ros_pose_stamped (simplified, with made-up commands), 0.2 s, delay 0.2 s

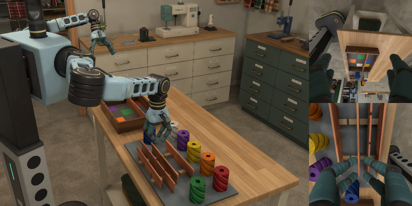R 224 -464 128, 1 1 -100, -92 38 -1, 12, tips 19 -14 131, 19 14 131, -19 13 131, -19 -14 131. L 532 234 251, -14 -46 -88, 95 -31 0, 112, tips 19 66 131, 19 -66 131, -19 -66 131, -19 66 131. Base. Camera -504 -1116 748, 66 61 -44, 67 -74 0
right_pose: {position: {x: 0.2244, y: -0.4641, z: 0.1281}, orientation: {x: -0.555, y: 0.832, z: 0.001, w: 0.006}}
right_gripper: {position: 0.0116}
right_thumb: {thumb_x: 0.0186, thumb_y: -0.0139, thumb_z: 0.1307}
right_index: {index_x: 0.0186, index_y: 0.0139, index_z: 0.1306}
right_middle: {middle_x: -0.0186, middle_y: 0.0134, middle_z: 0.1306}
right_ring: {ring_x: -0.0186, ring_y: -0.0136, ring_z: 0.1308}
left_pose: {position: {x: 0.5321, y: 0.2345, z: 0.2507}, orientation: {x: 0.784, y: 0.570, z: -0.199, w: 0.148}}
left_gripper: {position: 0.1117}
left_thumb: {thumb_x: 0.0186, thumb_y: 0.0661, thumb_z: 0.1310}
left_index: {index_x: 0.0186, index_y: -0.0661, index_z: 0.1310}
left_middle: {middle_x: -0.0186, middle_y: -0.0661, middle_z: 0.1310}
left_ring: {ring_x: -0.0186, ring_y: 0.0661, ring_z: 0.1310}
base: {forward: 0.0000, left: 0.0000, turn_left: 0.000}

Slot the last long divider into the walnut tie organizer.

right_pose: {position: {x: 0.1842, y: -0.4938, z: 0.1076}, orientation: {x: -0.554, y: 0.832, z: 0.001, w: 0.002}}
right_thumb: {thumb_x: 0.0186, thumb_y: -0.0133, thumb_z: 0.1307}
right_index: {index_x: 0.0186, index_y: 0.0140, index_z: 0.1306}
right_middle: {middle_x: -0.0186, middle_y: 0.0126, middle_z: 0.1307}
right_ring: {ring_x: -0.0186, ring_y: -0.0133, ring_z: 0.1307}
left_pose: {position: {x: 0.5324, y: 0.2345, z: 0.2503}, orientation: {x: 0.784, y: 0.569, z: -0.199, w: 0.148}}
base: {forward: -0.0001, left: 0.0000, turn_left: 0.000}
